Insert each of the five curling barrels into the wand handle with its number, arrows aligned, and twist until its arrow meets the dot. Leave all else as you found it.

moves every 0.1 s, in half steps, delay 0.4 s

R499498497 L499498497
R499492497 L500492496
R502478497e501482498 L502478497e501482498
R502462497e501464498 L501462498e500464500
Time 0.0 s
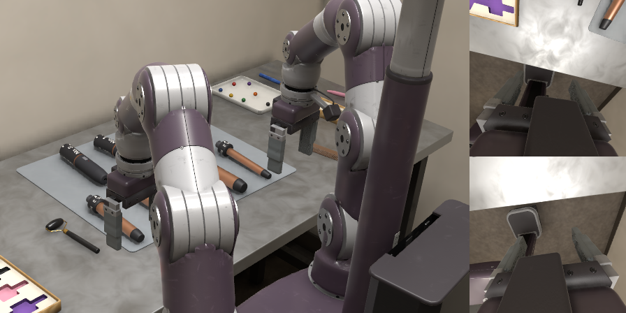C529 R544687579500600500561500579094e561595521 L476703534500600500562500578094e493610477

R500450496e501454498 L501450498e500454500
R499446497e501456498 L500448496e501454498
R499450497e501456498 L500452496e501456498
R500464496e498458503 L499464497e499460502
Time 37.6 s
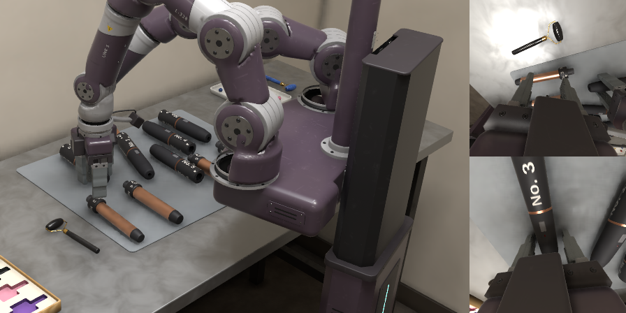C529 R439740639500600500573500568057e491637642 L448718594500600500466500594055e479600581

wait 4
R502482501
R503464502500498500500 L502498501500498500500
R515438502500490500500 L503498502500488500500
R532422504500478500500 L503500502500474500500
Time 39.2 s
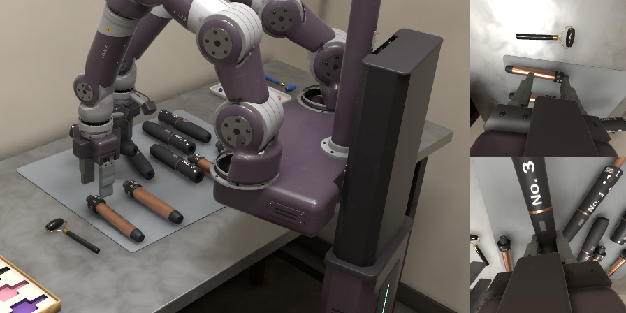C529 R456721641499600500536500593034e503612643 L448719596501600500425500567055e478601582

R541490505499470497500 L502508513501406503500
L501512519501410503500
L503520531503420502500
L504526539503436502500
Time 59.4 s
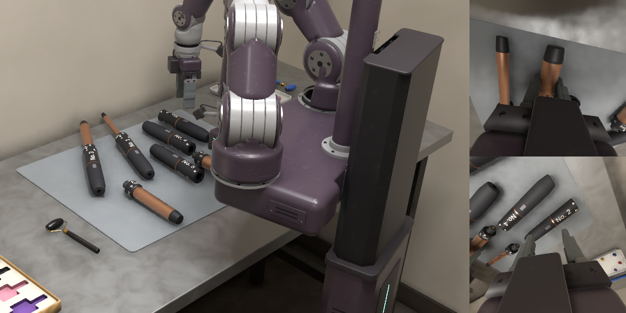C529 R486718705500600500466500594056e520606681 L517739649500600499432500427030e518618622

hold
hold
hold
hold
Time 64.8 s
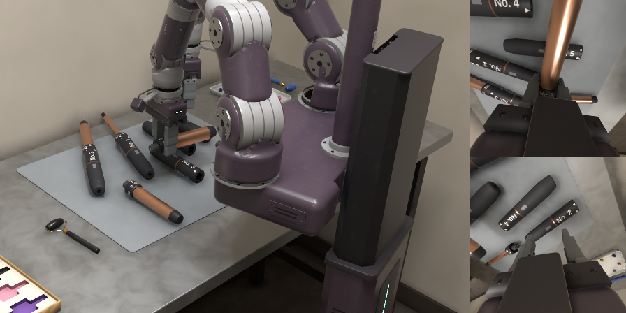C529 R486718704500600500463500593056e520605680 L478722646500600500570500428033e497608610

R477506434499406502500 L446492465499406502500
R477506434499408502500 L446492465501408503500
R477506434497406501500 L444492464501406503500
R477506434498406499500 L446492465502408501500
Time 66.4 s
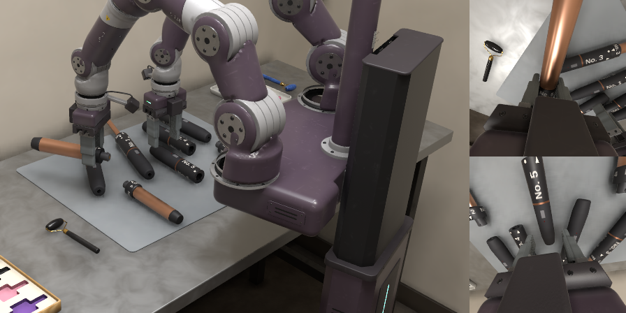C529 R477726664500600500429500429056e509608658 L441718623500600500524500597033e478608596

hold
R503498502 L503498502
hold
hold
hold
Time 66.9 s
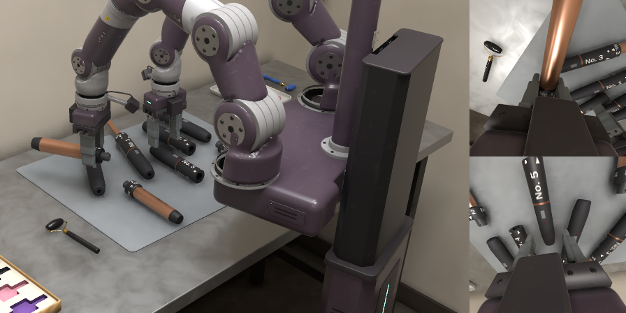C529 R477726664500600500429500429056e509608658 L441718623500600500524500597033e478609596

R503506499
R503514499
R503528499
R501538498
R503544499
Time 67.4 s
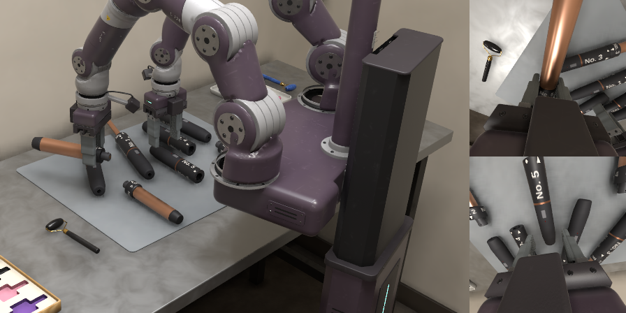C529 R477726664500600500429500429056e509608658 L441718624500600500524500597033e478609596

R503540499
R503528499
R501516498
R503506499
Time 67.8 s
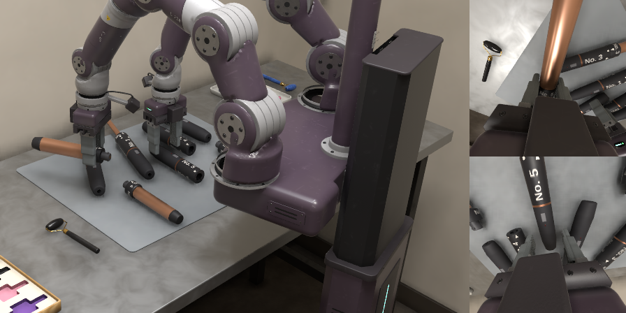C529 R477732664501600500429500429056e506612659 L441718624500600500524500597033e478609596

hold
hold
hold
R501500498500500500460
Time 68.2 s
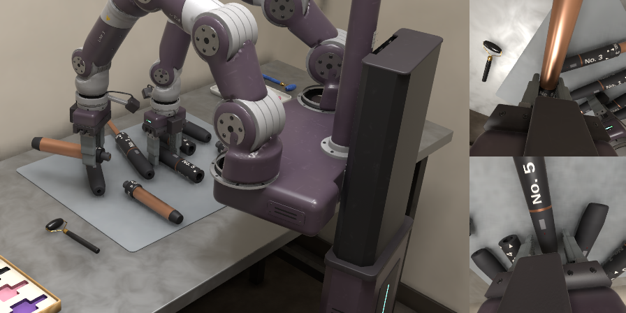C529 R477739664500600500429500429056e503618659 L441718624500600500524500597033e478609596

R501500498500500500460
R502498501502500501465
hold
hold
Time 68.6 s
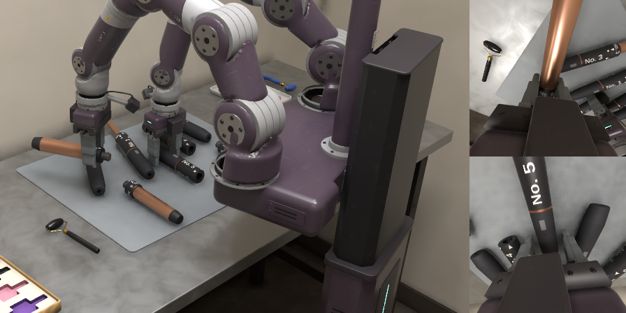C529 R477739664500600500429500429051e503618659 L441718624500600500524500597033e478609596

hold
hold
hold
hold
hold
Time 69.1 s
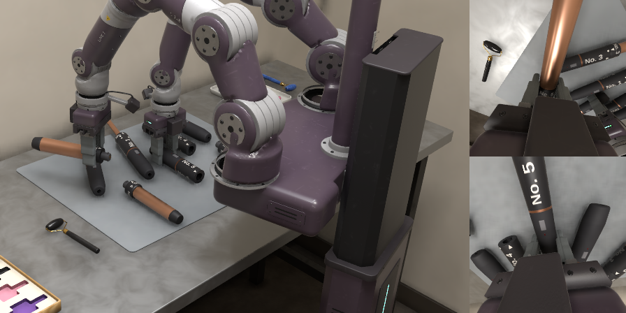C529 R477739664500600500429500429034e503618659 L441718624500600500524500597033e478609596

R500484500 L501496498500496500500
R500464500 L499496497499490502500
R503440495499508502500 L498496499497488501500
R504424489496522503500 L498496499497488501500
R505434480494544506500 L497496498497482501500
R505454471492564509500 L497496498496474503500
R507474463492580514500 L495496497496470503500
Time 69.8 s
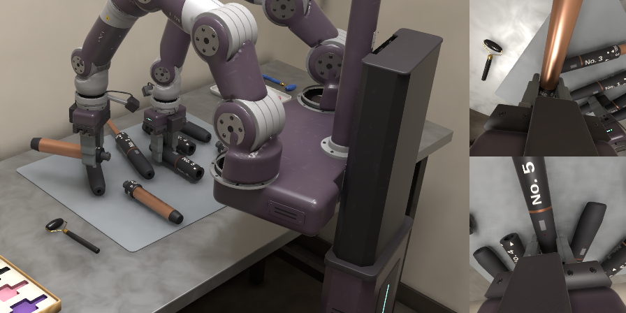C529 R477736665500600501429500429034e504615659 L441718623500600500521500598033e478608596

R508482461493584517500 L492496498497470501500
R507486467497572514500 L495496497497474501500
R505488475500556509500 L498496499497482501500
R505490480500546509500 L500496500497486501500
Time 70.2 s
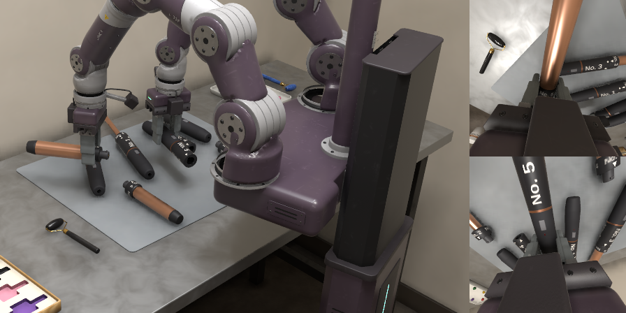C529 R478723661494600498412494454034e512605656 L440718623500600497507503600033e478609597

R503490479501546510500 L500498500497486501500
R506490476501552510500 L503498499497486501500
R510490474505560512500 L504496500497484501500
R511490472508566511500 L504494500497484501500
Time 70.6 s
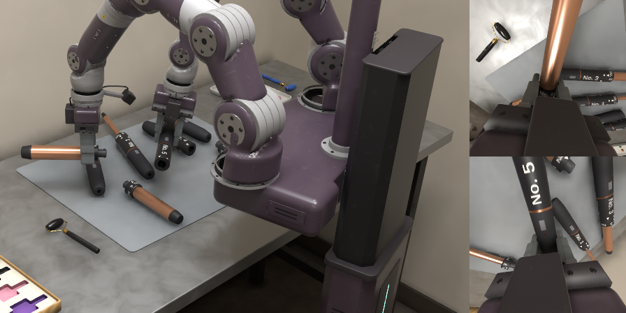C529 R479721654483599501401483504034e515600651 L439717623500600495489505599033e477610597

R511488467509576512500 L506496501498484499500
R511486465511584513500 L505498503498484499500
R511488467510578510500 L507498504498488499500
R510490474509566508500 L510496503500494500500
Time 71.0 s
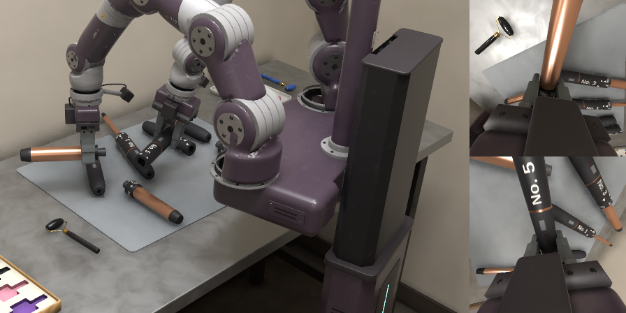C529 R479719649478597510412475540034e525602644 L439717623501600493478507597033e477610598

R507492483507542504500 L511496504499496502500
R505494491503520502500 L511498504499496502500
R504496497501508503500
hold
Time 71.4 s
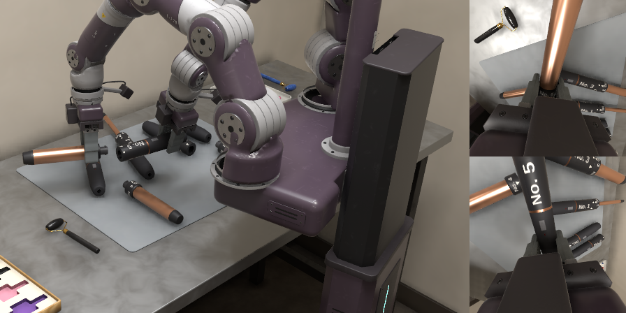C529 R481716642481593530449464578034e532608635 L440717624503600491467509594033e476611599

L503496499
hold
R501498498
L506496501
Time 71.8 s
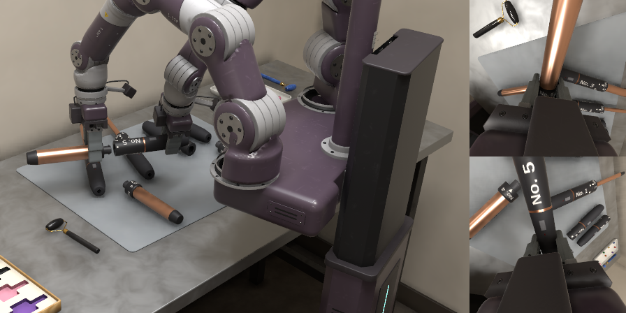C529 R482715640486592537467460586034e531609632 L441717624503600491465509593033e477610599

L510494503
L510494503
hold
R503498499
hold
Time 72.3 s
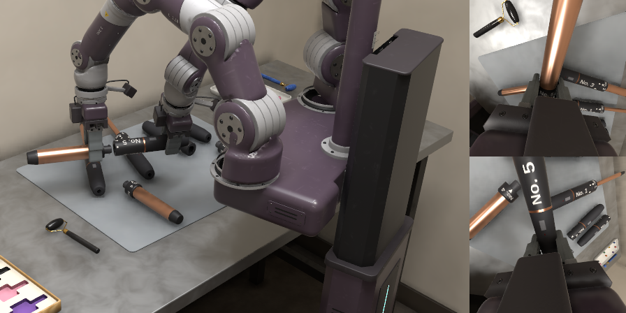C529 R481715640486592537467460586034e531609632 L442717624503600491465509593033e478610599

hold
L503498499
hold
L506498501
L510498503
L514498503
L514498503
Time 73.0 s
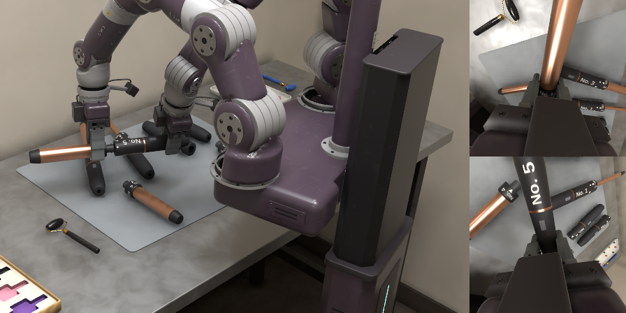C529 R482715640486592537467461586034e531609632 L443716625503600491465509593033e478610599

hold
hold
hold
L508496502
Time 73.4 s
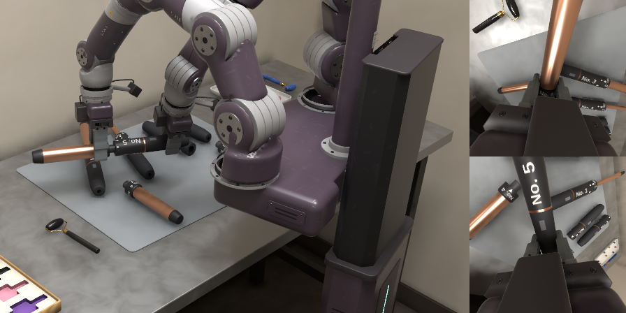C529 R482715640486592537467461586034e531609632 L445717625503600491465509593033e479609599

L515496506
L518498505
R503498499498500499500 L513498505502500501500
R503498499490500497500 L507498504510500503500
R501498498483500493500 L503496502519500506500
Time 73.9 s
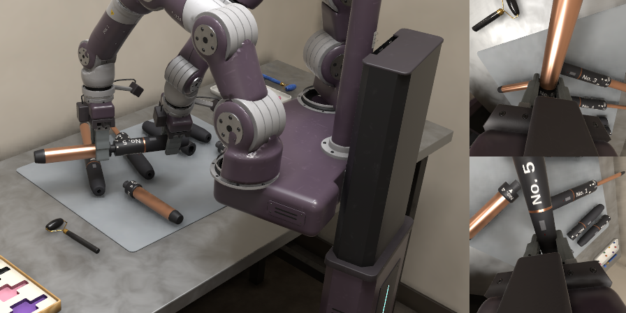C529 R481715640486592537467461586034e531609632 L445717626503600491465509593033e480609600

R500500496474500490500 L503496504528500511500
R500500496468502487500 L504496505533500511500
R500498496467502486500 L504494505534500512500
R500498496464502487500 L503494502534500512500
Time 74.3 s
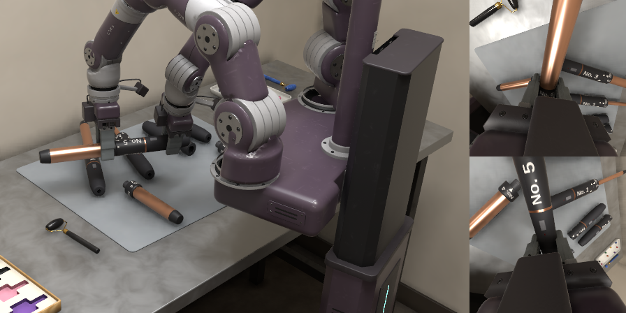C529 R482716640487593534467463587034e531608633 L448717627502600494465506593033e481608599

R499498497464502487500 L502494501533500511500
R499498497466502488500 L502494501532502513500
R499498497471504491500 L502496501528502511500
R499498497477504492500 L503496499522502510500
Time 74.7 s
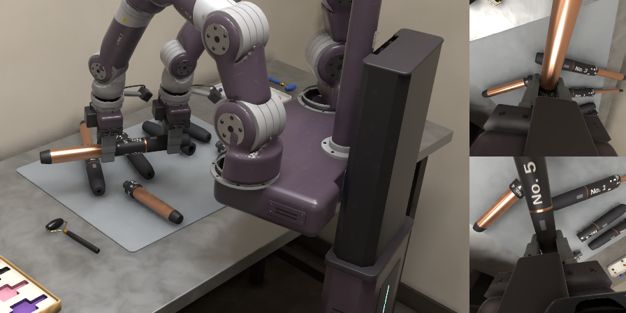C529 R482716639495599513464486592034e528605639 L448717628493598518465481592033e484604592

R499496497487504495500 L499496497515504506500
R498496499492504498500 L495494497
Re499504506 L495494497e495500497
Le497500498
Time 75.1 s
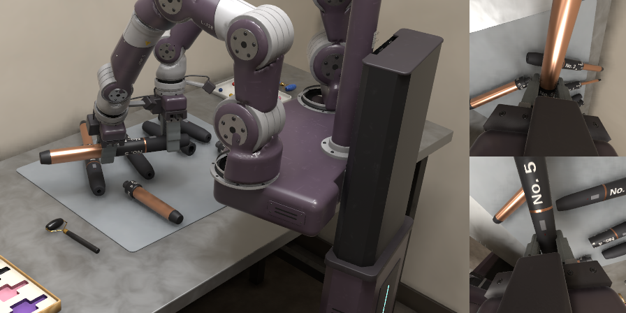C529 R482716638504599488463513592034e524606646 L447716628484590540467457584034e492609583

hold
L501496498
L501496498502500501522
hold
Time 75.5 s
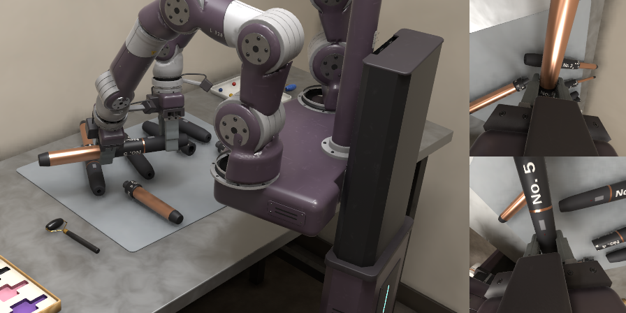C529 R482716638506598483464518592034e523607647 L446716628483588545468452582034e493611580

L500498500502502501500
hold
hold
L503494499
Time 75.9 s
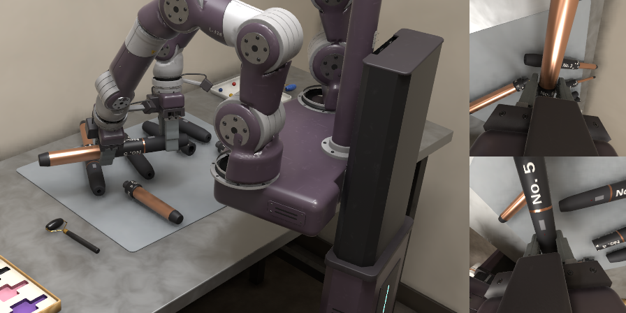C529 R482716638507598483465519592034e523607647 L446716628483588545468452582054e493611580

L501490498497500501500
L497480494490500497500
L493466487483500493500
L489452482478500490500
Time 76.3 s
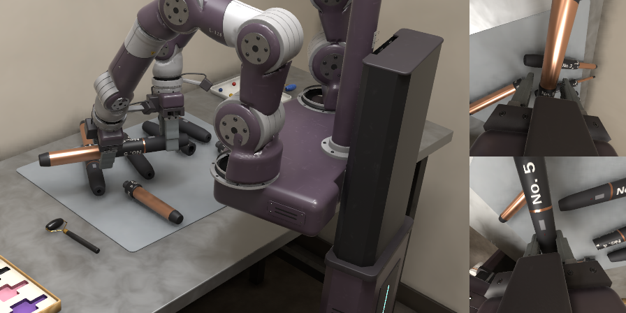C529 R482716638507598482466519592034e523608647 L446716628483587545469452582056e493611580

L487446479474500490500
R503498504501498503500 L490454481477500492500
R501500514503496504500 L494468485482500495500
R494506543508484507500 L499482490
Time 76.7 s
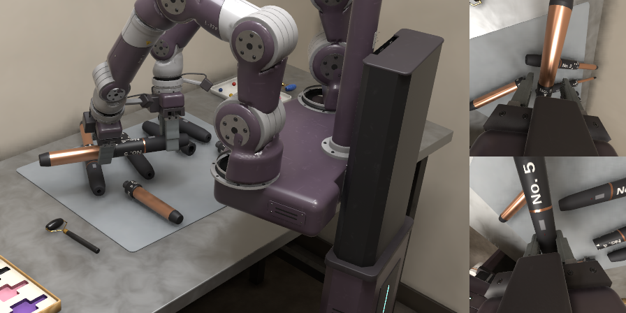C529 R482716638507598482465519592034e523608647 L445712626485590540468457585056e491606581

R489512569511470509500
R488512567511458509500 L500498500498500499500
R491508550509446508500
R496504532506438506500
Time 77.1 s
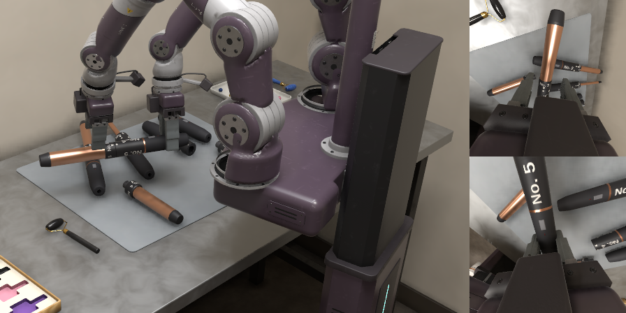C529 R482716640507598484464518592034e523608648 L443703622491596525466473590056e488596584

R497502521503436506500
R497500517502436505500
R498500515502436505500
R497502517502436505500
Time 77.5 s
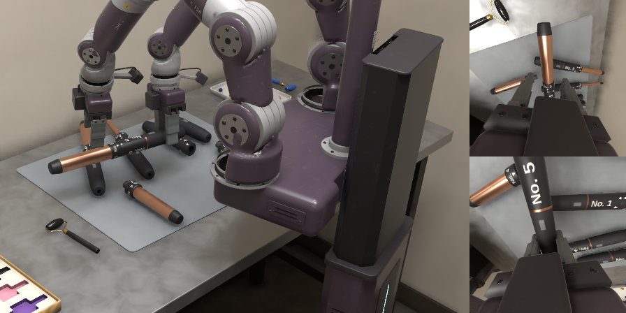C529 R479719652506600492437510577034e521610651 L442702622491597523466475591056e488596584

R500502516499436506500
R498500515499436506500
R498500515499436506500
R498500515498434503500
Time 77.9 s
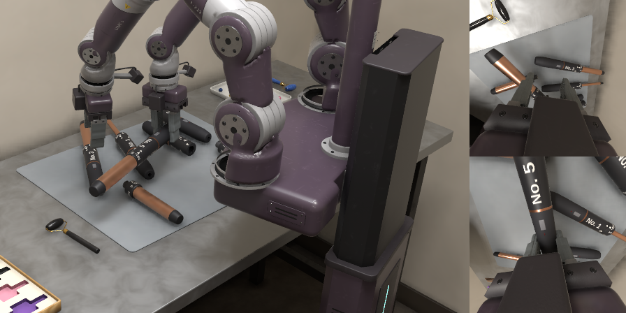C529 R479720656506600498408506538034e520611652 L442702622491597523466475591056e488596584

R498502515498436503500
R497502514497436505500
R499502513495440504500
R500504512496450503500
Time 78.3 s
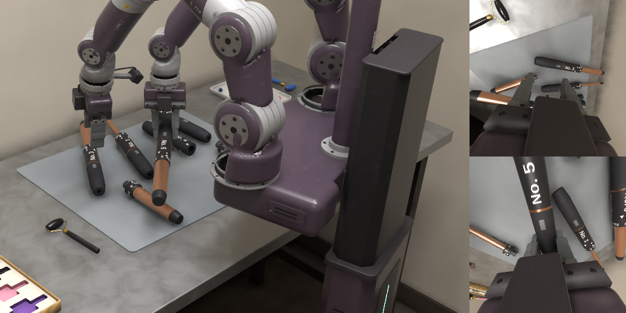C529 R478720660503600501401503490034e521611653 L442702622491597523466475591056e488596584

R500512509497464501500
R501524503498480499500
R502534501498492499500
R503542499
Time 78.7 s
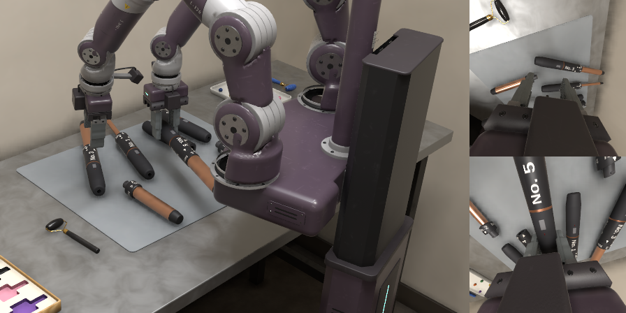C529 R477721663500600501417500445034e521611655 L442702622491597523466475591056e488596584

R504546497
R504546497
R503540499
R503528499
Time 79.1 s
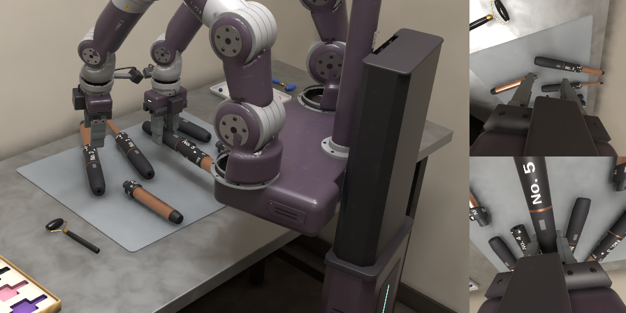C529 R477727665500600500428500430034e518615656 L442702622491597523466475591056e488596584

R505516498
R503506499
hold
hold
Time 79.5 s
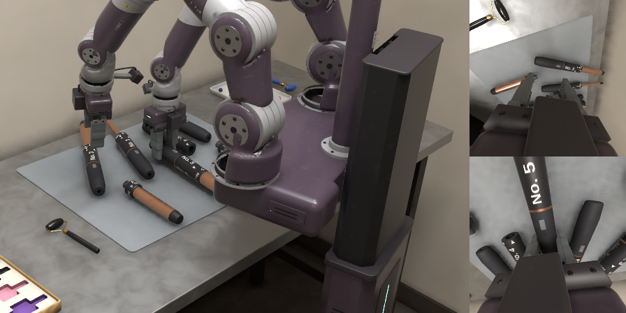C529 R477737665500600500428500430034e514622657 L442702622491597523466475591056e488596584

L503498499
R503502499503496502521
hold
hold
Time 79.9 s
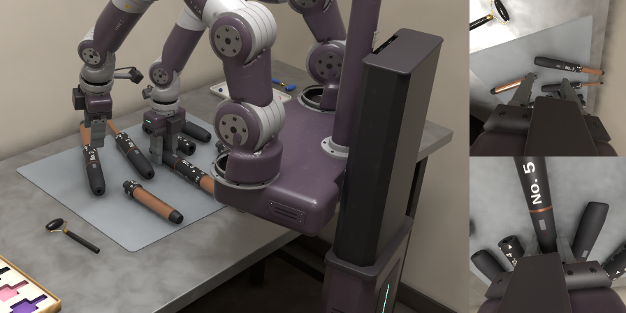C529 R477739664501600498428499430034e513623658 L442702622491597523466475591056e488596584

hold
hold
hold
R502494501
R502480501
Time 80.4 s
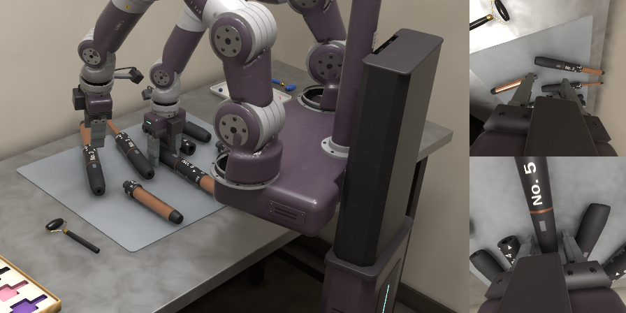C529 R477740664500600500429500429055e513624657 L442702622491597523466475591056e488596584

R503458499
R501420498
R501394498
R500414500
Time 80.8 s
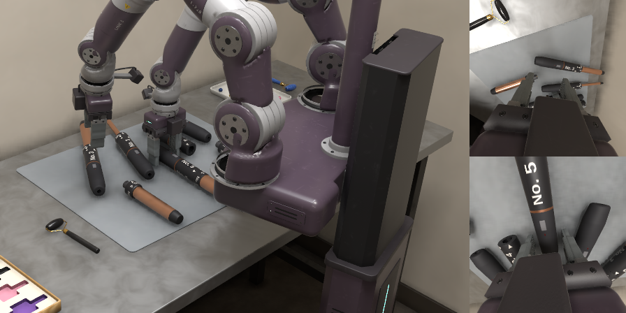C529 R477739665500600500429500429055e513623657 L442702622491597523466475591056e488596584

R502452501
R502482501
hold
hold
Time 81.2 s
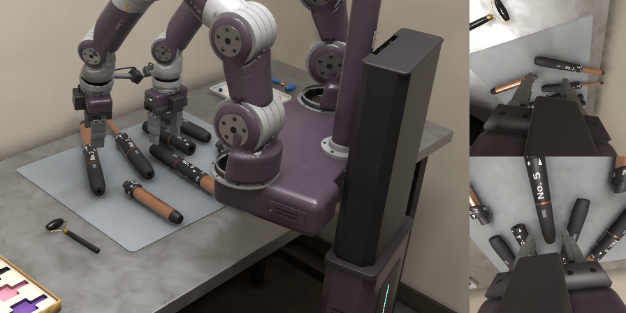C529 R477722664499600500429500429055e519613656 L442702622491597523466475591056e488596584

hold
hold
hold
B499496500
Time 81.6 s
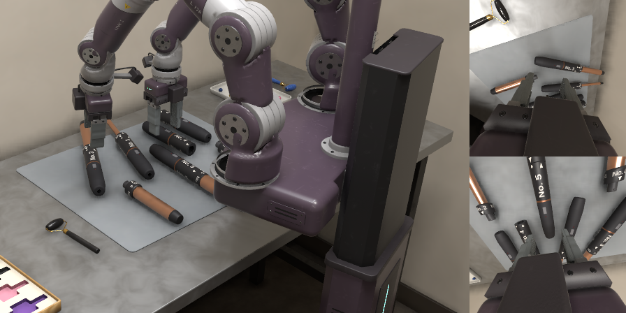C529 R477718665500600500429500429055e522609656 L442702622491597523466475591056e488596584

B496484500
B492469501
B489457501
B488453501
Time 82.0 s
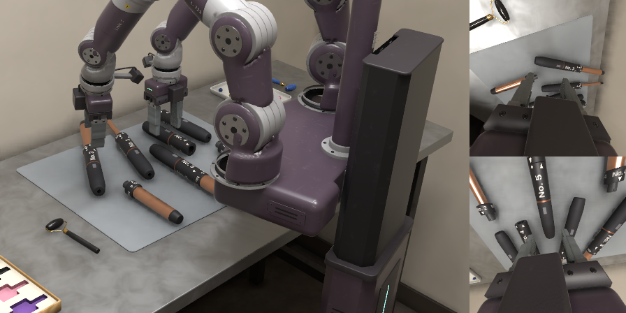C529 R477718665500600500429500429055e522609656 L442702622491597523466475591056e488596584

B488457501
B491469501
B496485500
hold
